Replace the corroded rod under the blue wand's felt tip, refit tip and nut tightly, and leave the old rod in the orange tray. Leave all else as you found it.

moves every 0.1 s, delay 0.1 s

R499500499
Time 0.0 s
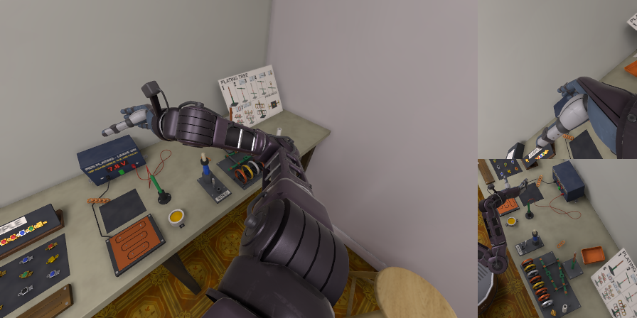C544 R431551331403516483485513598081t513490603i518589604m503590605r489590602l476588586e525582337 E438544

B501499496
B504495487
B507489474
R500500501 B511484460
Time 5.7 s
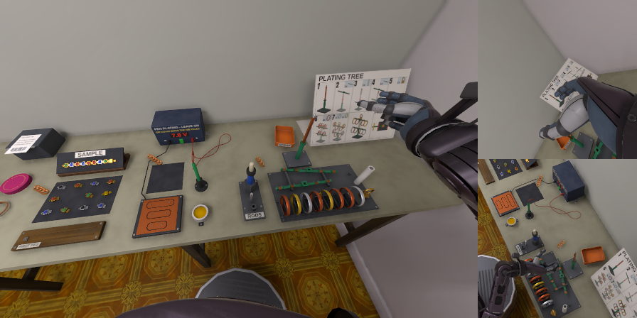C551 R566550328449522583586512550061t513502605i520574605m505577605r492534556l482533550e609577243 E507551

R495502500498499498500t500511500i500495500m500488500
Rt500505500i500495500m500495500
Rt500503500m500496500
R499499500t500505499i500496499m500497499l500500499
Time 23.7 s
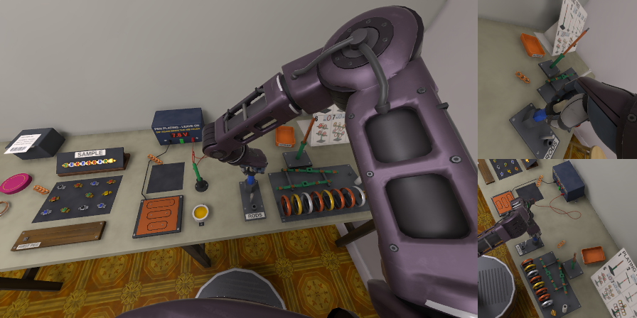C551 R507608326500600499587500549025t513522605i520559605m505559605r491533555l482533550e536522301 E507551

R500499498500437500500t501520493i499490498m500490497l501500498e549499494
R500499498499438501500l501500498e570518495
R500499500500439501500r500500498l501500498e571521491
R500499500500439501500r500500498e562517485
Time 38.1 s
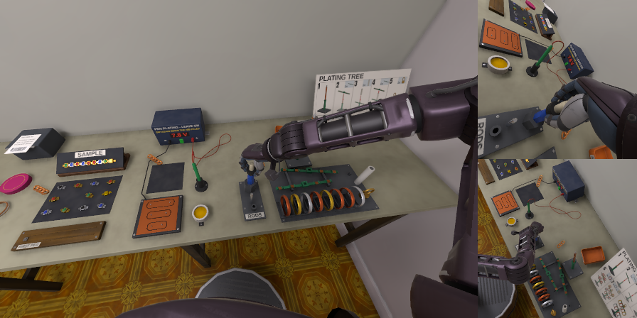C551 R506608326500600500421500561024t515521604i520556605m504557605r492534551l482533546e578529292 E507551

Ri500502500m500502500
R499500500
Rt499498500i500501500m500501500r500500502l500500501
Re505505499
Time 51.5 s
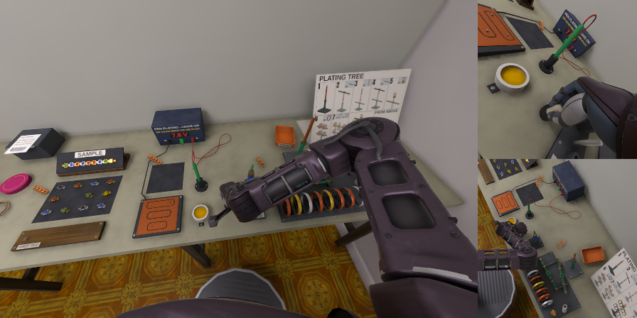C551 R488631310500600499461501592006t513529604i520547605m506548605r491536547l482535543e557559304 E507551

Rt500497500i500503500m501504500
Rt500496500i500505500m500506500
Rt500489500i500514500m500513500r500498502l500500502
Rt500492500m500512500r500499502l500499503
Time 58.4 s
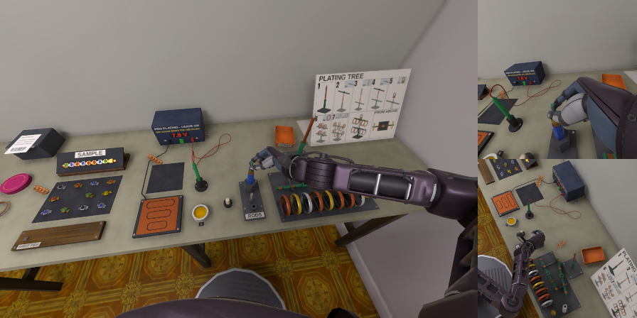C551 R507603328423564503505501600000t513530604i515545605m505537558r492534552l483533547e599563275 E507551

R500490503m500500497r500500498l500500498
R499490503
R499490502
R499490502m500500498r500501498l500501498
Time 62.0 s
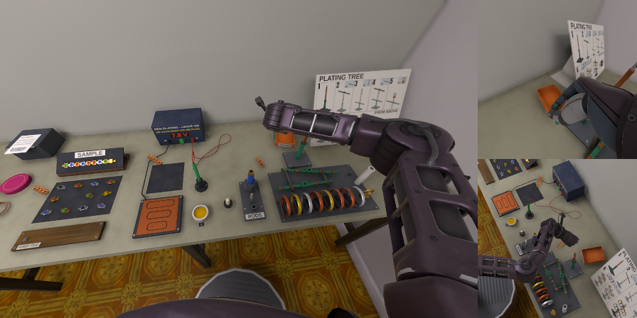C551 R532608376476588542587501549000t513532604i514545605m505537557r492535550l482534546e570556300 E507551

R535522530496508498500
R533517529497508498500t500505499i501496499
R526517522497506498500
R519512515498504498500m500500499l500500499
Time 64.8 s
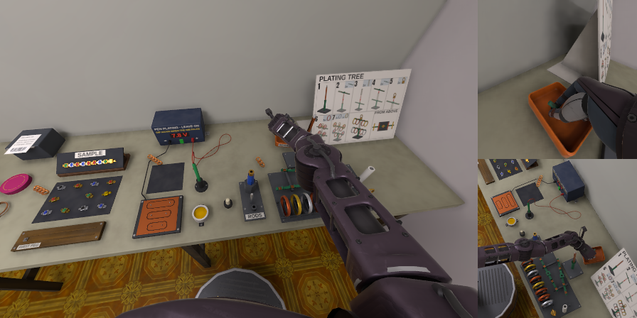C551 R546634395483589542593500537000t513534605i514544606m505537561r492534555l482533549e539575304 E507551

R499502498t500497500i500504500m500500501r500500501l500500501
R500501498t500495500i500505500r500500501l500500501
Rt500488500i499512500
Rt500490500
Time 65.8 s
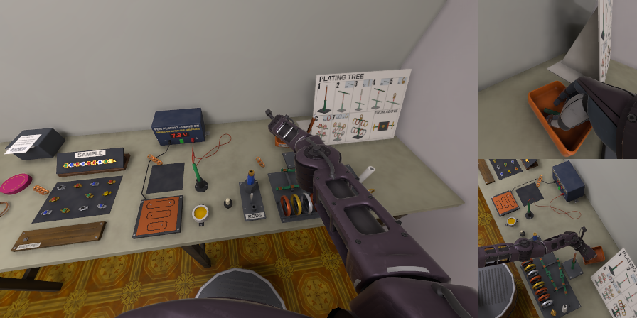C551 R546635395484589542593500537012t512522605i513557606m505537562r492534555l482533550e539575303 E507551

hold
hold
hold
R498492499
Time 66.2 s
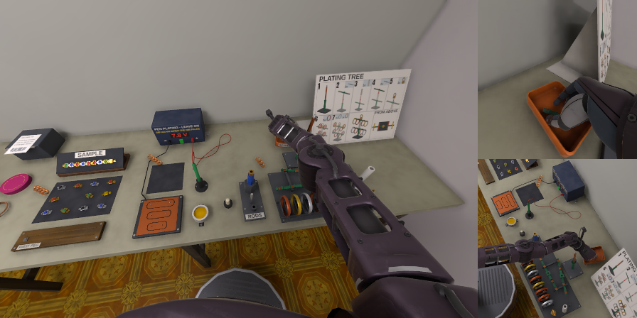C551 R546635395484589542593500537012t512522605i513557606m505537562r492534555l482533550e540575303 E507551

R499483499
R500469499
R498460497
R491453490500497500500
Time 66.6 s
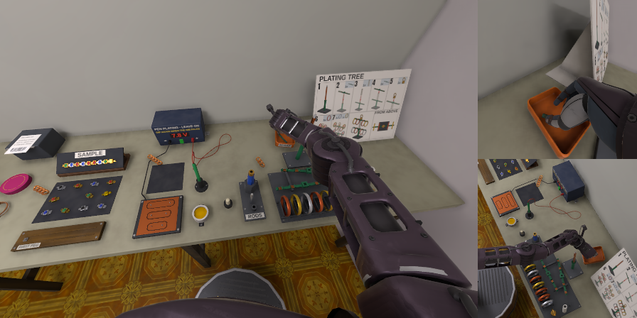C551 R546627395484589542593500537012t512522605i513557606m505537562r492534555l482533550e547570304 E507551

R483454481500493500500e539461496
R474461471500489501500
R468471463500487501500
R464477458500485501500
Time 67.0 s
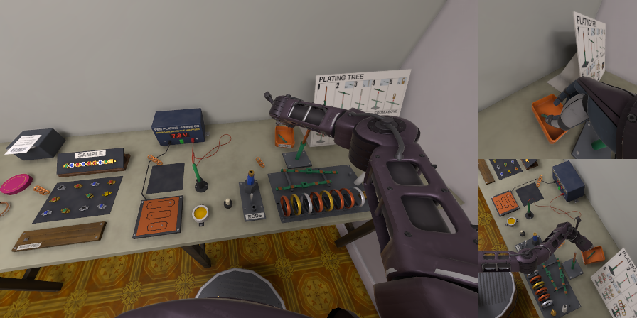C551 R539611387479589541589500546012t512522605i513557606m505537562r492534555l482533550e561556303 E507551

R464480458501485501500
R466482455501484501500e521483490
R469484453500484500500e518480490
R473486449498486499500e513474491
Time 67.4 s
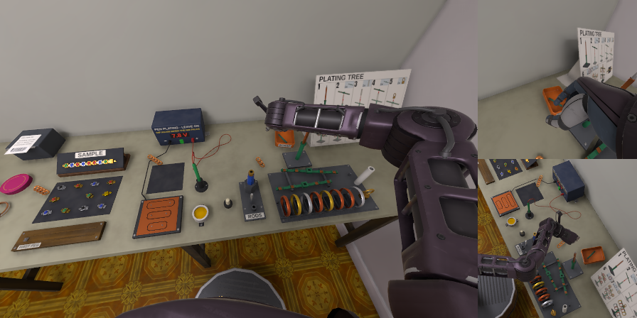C551 R526603370471588537578499563012t512522605i513557606m505537562r492534555l482533550e571549299 E507551

R477489447497488498500t500501500i499499500e505467493
R482493444497489497500e502467493
R486496443496489496500i500499500e502468492
R489498442496489496500e502475492
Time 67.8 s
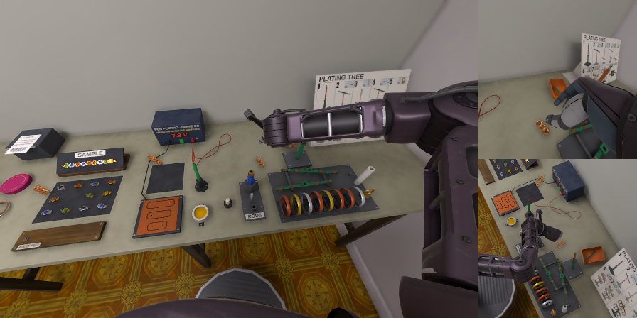C551 R518599349468590530567499575011t512523605i512556606m505537562r492534555l482533550e575538296 E507551

R491499442496489496500e499476493
R491500443496490496500e495477495
R490502443496490496500e487476498
R489512447496490495500e480485505
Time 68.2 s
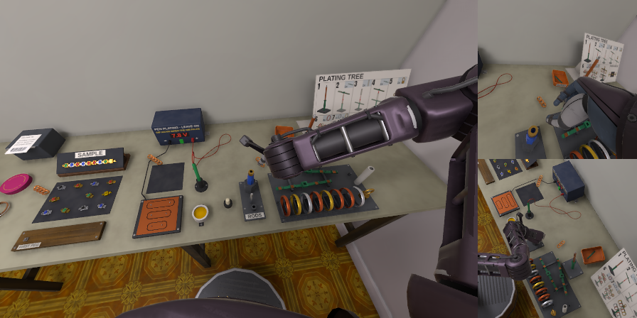C551 R515598327469592522555499583011t512523605i513556606m505537562r492534555l482533550e574528293 E507551

R489524456496491495500e476503513
R489535471e475519520
R491540486498498498500e473524520
R493534496e476521515
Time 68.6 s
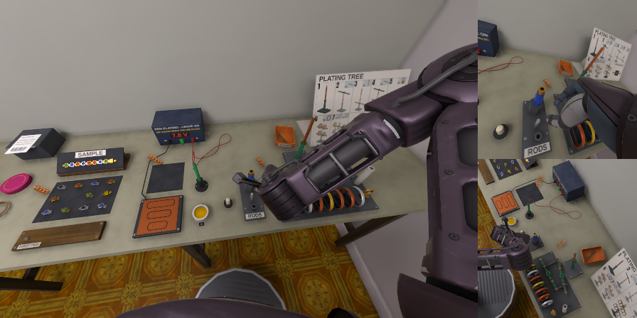C551 R511608312472595516547500588011t512523605i513556606m505537562r492534555l482533550e566528298 E507551

R495524499499500499500e484515509
R497511500e494507504
R499504500
hold
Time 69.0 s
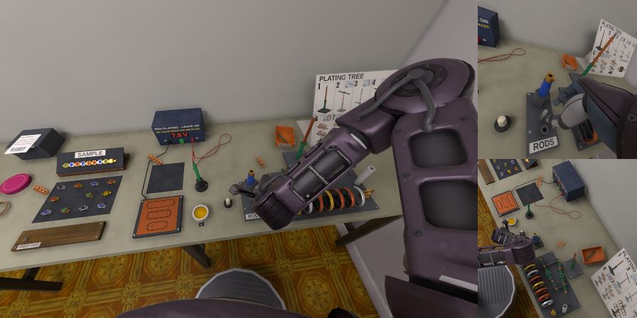C551 R510617311473595515547500588011t512523605i513556606m505537562r492534555l482533550e560534302 E507551

hold
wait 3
R498503500
R497508501
R495514502
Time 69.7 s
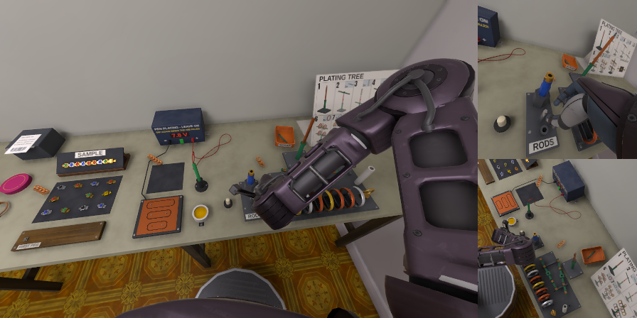C551 R510617312473595515547500588011t512523605i513556606m505537562r492534555l482533550e559534302 E507551

R494516502e490514505
R494514502e490512504
R496511501e494509503
R497506500
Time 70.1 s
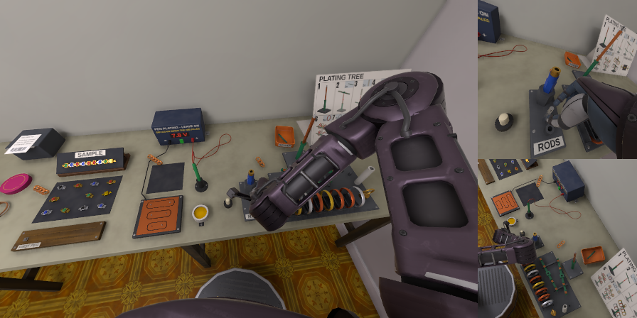C551 R508622312473595515547500588011t512523605i513556606m505537562r492534555l482533550e557539304 E507551

hold
R499500500
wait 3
Rt500507500i500494500
R499499499500499500500
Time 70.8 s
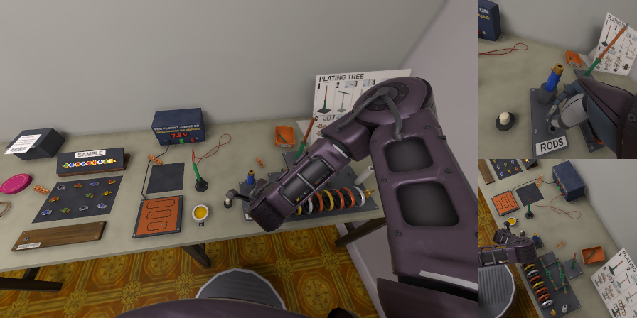C551 R508624313473595515547500588011t512523605i513556606m505537562r492534555l482533550e556541304 E507551

Rt500507500i500493500
Rt500506500i501493500
R499500500t500506500i501493500
Rt500503499i501495499
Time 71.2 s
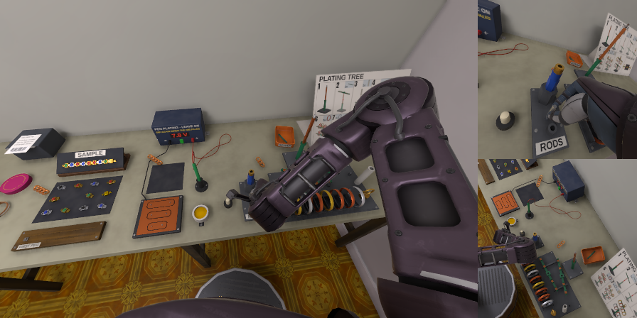C551 R508624313472595514546500589001t512530605i513550606m505537562r492534555l482533550e556540304 E507551

Rt501507497i501493497
R499499500t501512495i502489495m500500497r500500497l500500498
R499493499t502514495i502488495l501500498
R499484499
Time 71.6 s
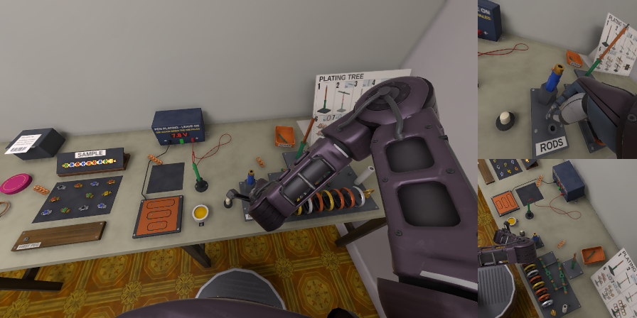C551 R508624313472595514546500589000t513531605i513547606m505537562r492534555l482533550e556540304 E507551

R500471500i502488495m500500497r500500498l501501498e504473493
R500461501r500500498e507462489
R502457504500498500500m500500497r500500498l500500498e513458483
R504459506500495500500
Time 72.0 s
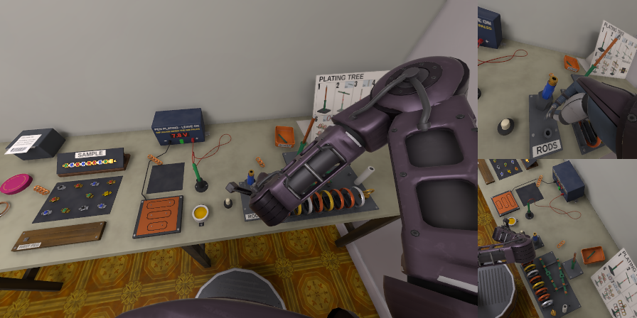C551 R508615313472595514546500589000t513532605i514547605m505537558r492534552l483534547e558531302 E507551

R504470507500489500500m500500498r500500498l500500498
R503482505500483500500e530489482
R502490505500480500500m500500498r500500498l500500498e534502484
R503492505500480500500e536508483
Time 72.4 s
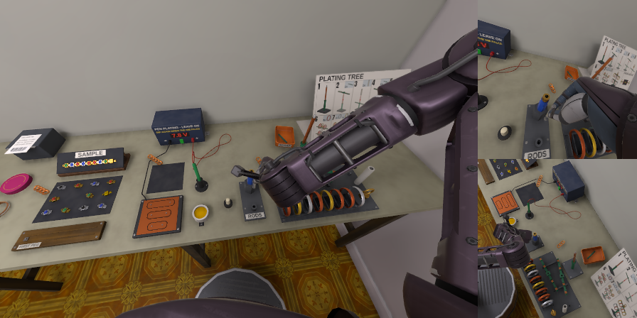C551 R509602315471595510534500594000t513532605i514547605m505537555r492534549l482534545e567520294 E507551

R503492505500480500500e535509482
R502492505500480500500m500501498r500501499l500501499e530509483
R502492505500480500500e527508483
R502493505500480500500e524507484
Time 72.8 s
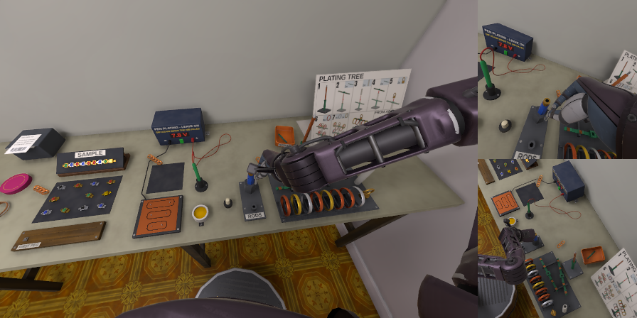C551 R511599317469595502508500600000t513532605i514547605m506537554r492534548l482534543e580523287 E507551

R503492505500479500500e520506484
R503492506501480500500r499501499l500501500e516502486
R503493506501481500500e512500488
R502494505500484500500e508500492
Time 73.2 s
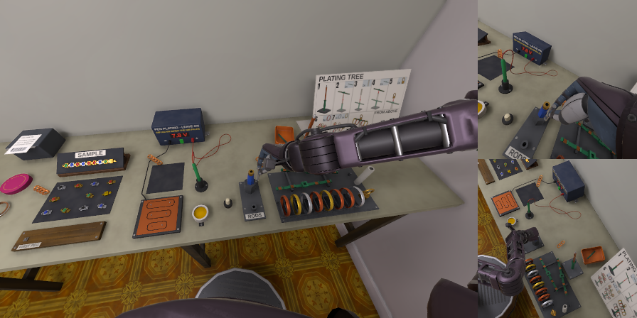C551 R512596319470595494480500598000t513532605i514547605m506538553r492535547l482535543e588525282 E507551

R501495504500488500500e504500495
R500496502500492500500e503502497
Re503503498
R499499500500498500500
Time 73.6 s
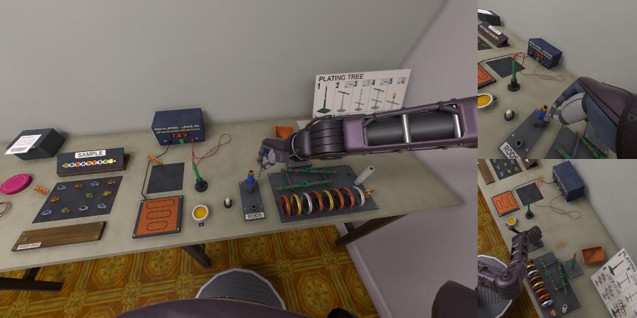C551 R513594321471595489464500593000t513532605i514547605m506538553r491536547l481535543e591525279 E507551

R499500500e504507499
Re505508499
hold
hold
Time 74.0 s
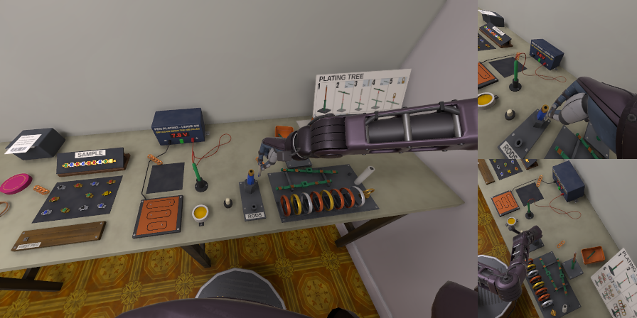C551 R513594321471595488462500592000t513532605i514547605m506538553r491536547l481535543e592527279 E507551

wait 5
R499500500
hold
hold
hold
R497500501498500499500
R495501504496500497500
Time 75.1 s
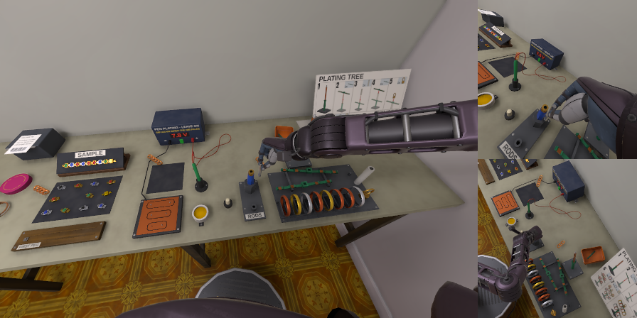C551 R513594321471595488462500592000t513532605i514547605m506538553r491536547l481535543e592527279 E507551

R492501509493500496500e483493513
R490501513490500494500e480496517
R487502516486500493500
R486503517485500492500
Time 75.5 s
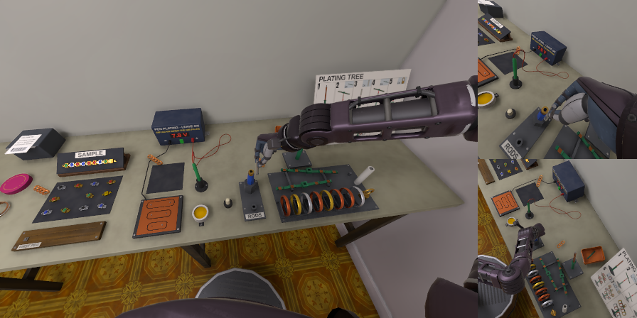C551 R511595325477595477462513592000t513532605i514547605m506538553r491536547l481535543e586525284 E507551

R486502516486500493500
R488501514488500494500
R491501510491500496500
R494501506494500497500
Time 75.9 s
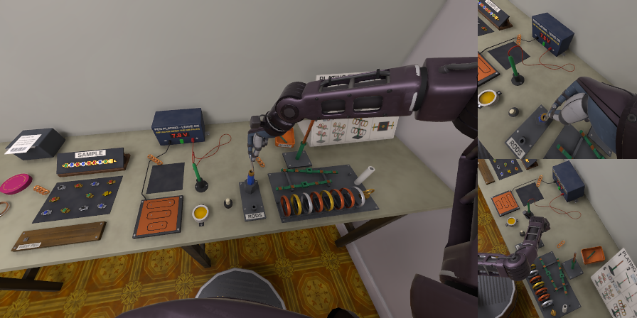C551 R506596330486591460464533587000t513532605i514547605m506538553r491536547l481535543e576526292 E507551

R496503502497500498500
R498504500499500499500
R499505499
R499504500
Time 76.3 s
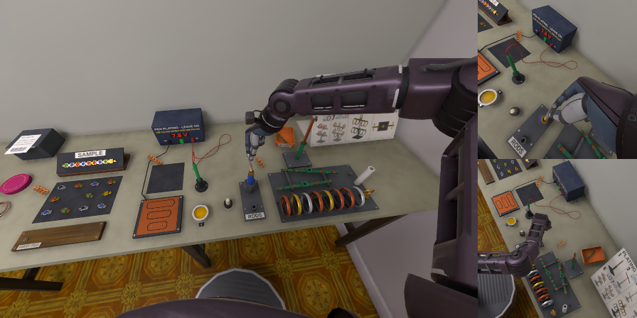C551 R505597331488589456465537586000t513532605i514547605m506538553r491536547l481535543e572527294 E507551

R498503501
hold
R498501502
R498501501501500500500
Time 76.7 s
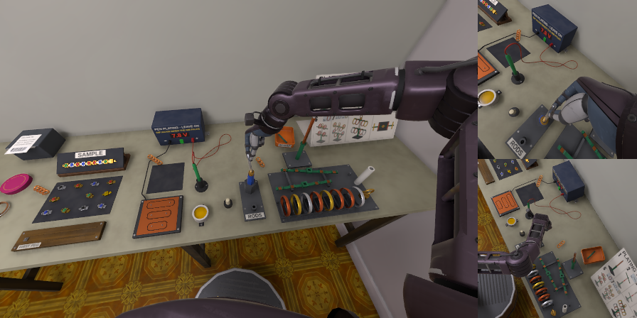C551 R505598332487589456465537586000t513532605i514547605m506538553r491536547l481535543e572528295 E507551

R500499497507500502500
R502498492513500505500
R504497487517500507500
R505498485517500507500
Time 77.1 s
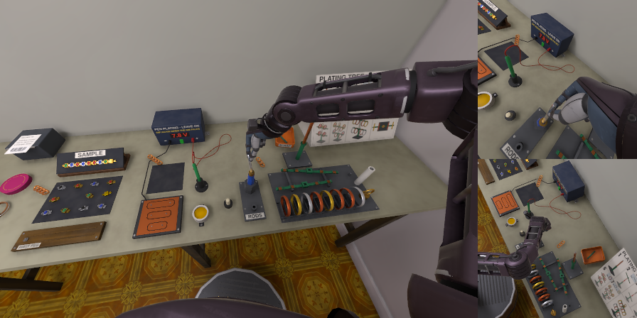C551 R506598331484593466464526589000t514532605i513547605m506538553r491536547l481535543e574527293 E507551

R504499486517500507500e525507485
R503500488516500507500
R501501492511500505500
R500502496
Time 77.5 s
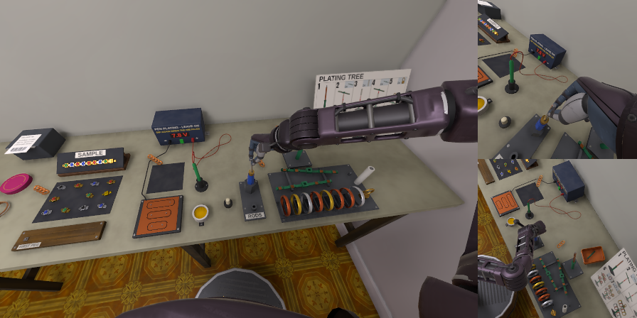C551 R507597327475596488462502593000t514532605i513547605m506538553r491536547l481535543e584528287 E507551

hold
hold
hold
hold
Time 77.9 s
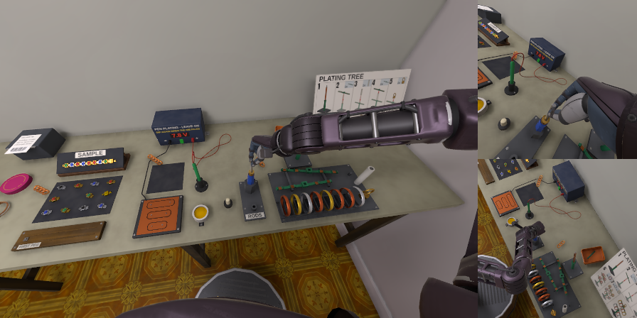C551 R507598327473596490462499593000t514532605i514547605m506538553r491536547l481535543e586530286 E507551

Rt500512495i502490497r500501500
Rt499507498i501496499m500499503
Rt498491502i500511502m499496517r500500501
Rt499472502i501529501m498512542r500498503l501499502
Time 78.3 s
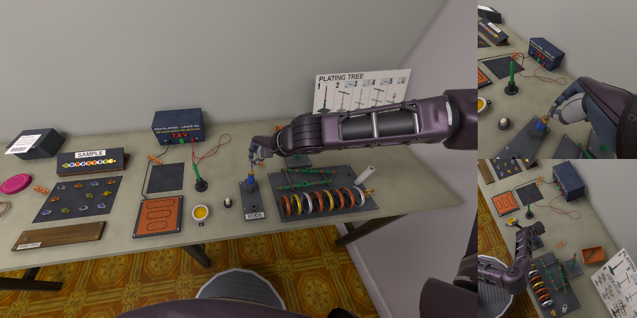C551 R507598327473596490462499593000t513533604i514548606m506537554r491536547l481535543e586530286 E507551

Rt498463500i503536499m499545548r500498506
Rt501468498i504524499m499548534r500499504l501497504
Rt501480497i505515497m501535511l500499505
Rt501490498i504508498m502518500r500500502l500499504
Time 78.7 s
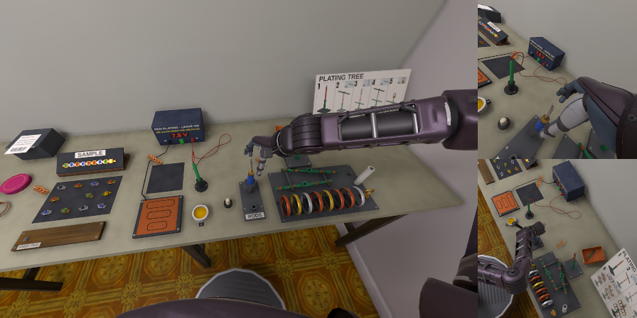C551 R507598327474596490462500593071t512496605i517583606m504576606r491534552l482533546e586530286 E507551

Rm501510499
Rr500500502l500500501
R499500500m500503500r500500502l500500501
R498501500502500498500
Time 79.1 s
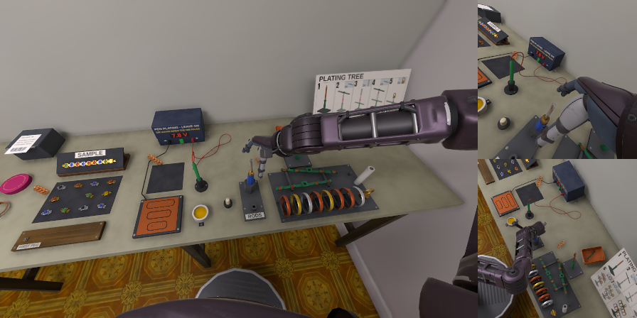C551 R507598327474596490462500593081t513490603i520589604m505589605r491534554l482533549e586530286 E507551

R497503500504500497500
R495506501508501495500
R493509502512501493500
R492510502515502491500
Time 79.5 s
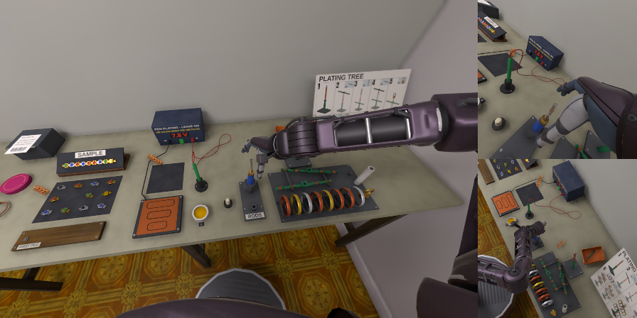C551 R506600327478598497463495593081t513490603i520589604m505590605r491534555l482533550e585532288 E507551

R492511502516502491500
R492513502515502492500
R493515502512501494500e488516512
R496518501e492515508
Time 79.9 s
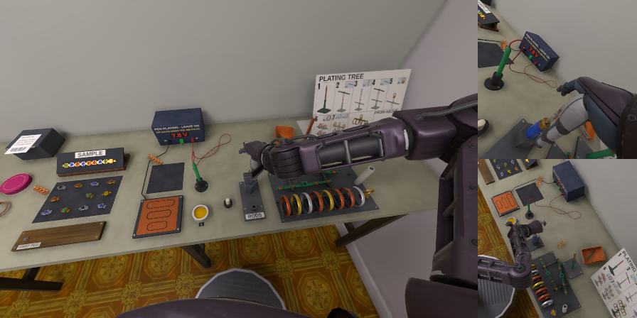C551 R504605329490598517464480591081t513490603i520589604m505590605r491534555l482533550e580539293 E507551

R498519500503500499500e495515505
R499518499e498515503
R499514499e499511502
R499512499e500510501
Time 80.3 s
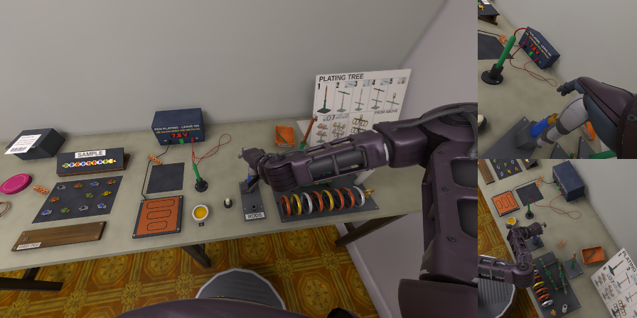C551 R504612330491597521463477590081t513490603i520589604m505590605r491534555l482533550e578545295 E507551

R499512499
R500514499
R501515500
R501516500
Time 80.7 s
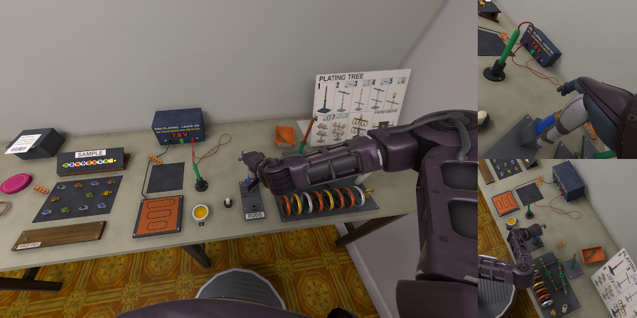C551 R504615330491597521463477590081t513490603i520589604m505590605r491534555l482533550e578548296 E507551

R501516500
R500516500
R500516500
R500516500
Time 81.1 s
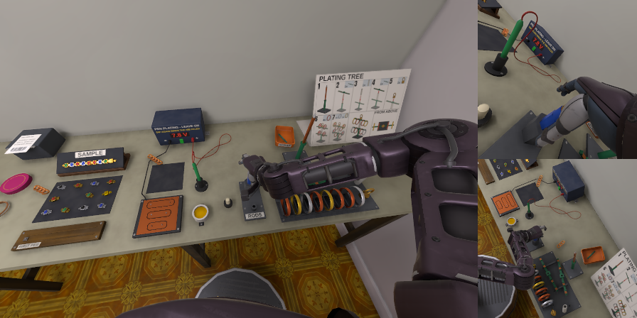C551 R504620330491597522463477590081t513490603i520589604m505590605r491534555l482533550e578552296 E507551

R501518499499500499500
R501518499
hold
hold
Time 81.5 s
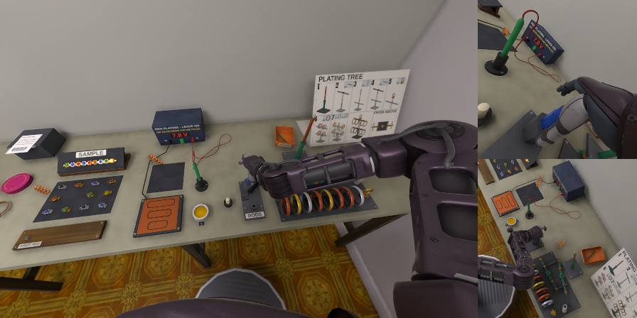C551 R504620331492597521463477590081t513490603i520589604m505590605r491534555l482533550e578553297 E507551

R501518500
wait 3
R500511499
R500503499e501499500
R500490499500500500500
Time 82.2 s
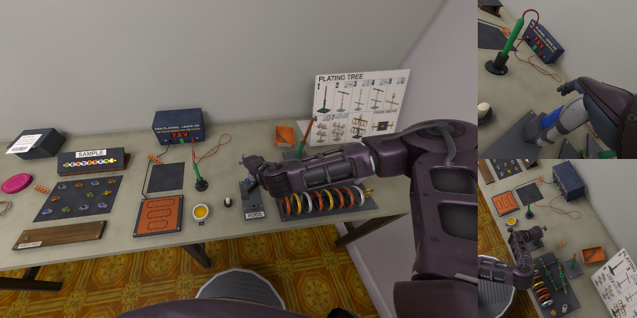C551 R504620331492598520463478590081t513490603i520589604m505590605r491534555l482533550e578553297 E507551

R499474499499500500500t500509501i500495501m500494500
R501457497495500498500t500516501i500488501m500488500e501456495
R503448495490499495500t500515501i500487501m500488500
R503451494488499494500t499512500i500489500m500488500
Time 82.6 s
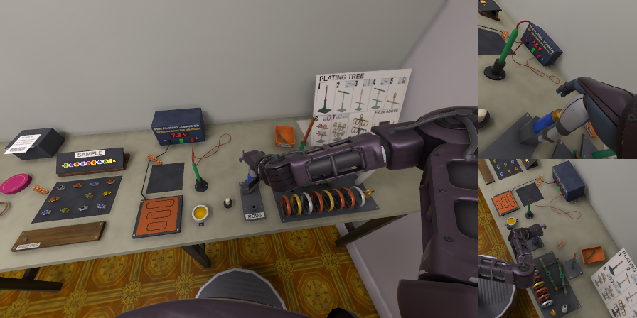C551 R505611329493598517463482591073t513498605i520583606m505584605r491534555l482533550e578544295 E507551

R502458494489499495500t499513500i500489500m500488500
R502469496492499497500t500514500i500489500m500488500
R501479497494499498500t500506500i500489500m500488500
R500489499t500503500i500495500m500495500
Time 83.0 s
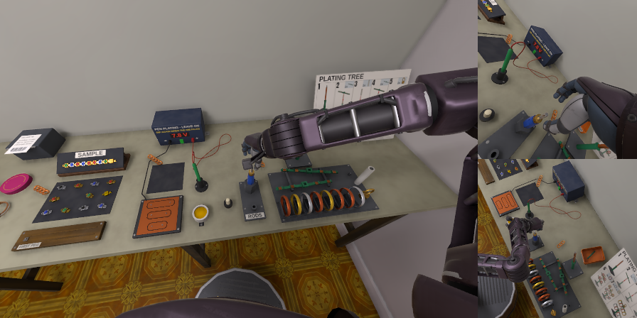C551 R507595327499600503461497592041t512514605i520568606m505569605r491534555l482533550e577524291 E507551

Rt500503500i500494500m500495500
Rt500502499i500498499m500498499
Rt501507499i499495499m500496499r500500499l501500499
Rt500501500i500498500m500499500r500499500l501500500
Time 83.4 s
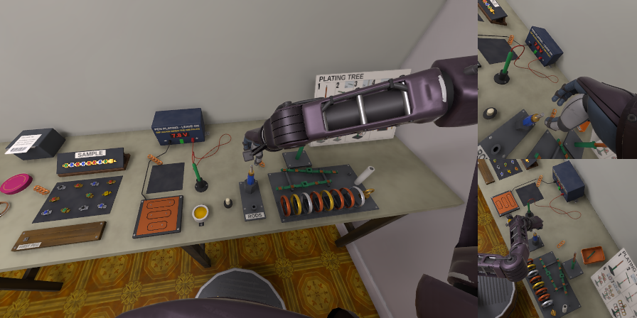C551 R507592327500600500460500592029t513519605i520560605m505561605r491534555l482533550e577522289 E507551

Rt500505500i500497500m500498500r500500499l500500499
Rt500498500i500501500m500501500r500500501l500500501
Ri500501500m500499500
R499500499
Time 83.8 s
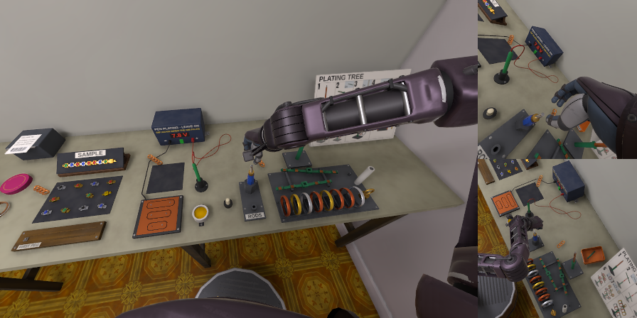C551 R507592327500600500460500592023t513522604i520558605m505559605r491534555l482533550e577522289 E507551

R496501497
R491502493e492498504
R482505488e485499509
R473508482e477502514
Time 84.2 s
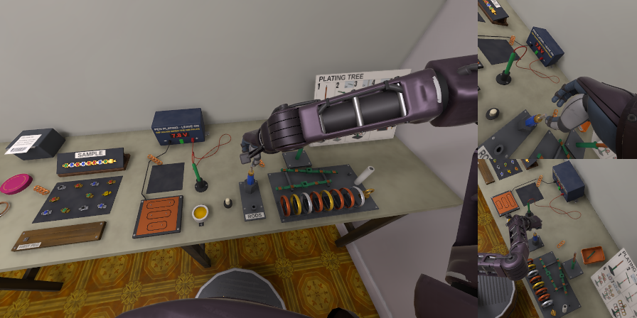C551 R505593326500600500460500592026t513520604i520559605m505559605r491534556l482533551e576522290 E507551

R467516477e470508519
R465526475
R470537479
R478547485
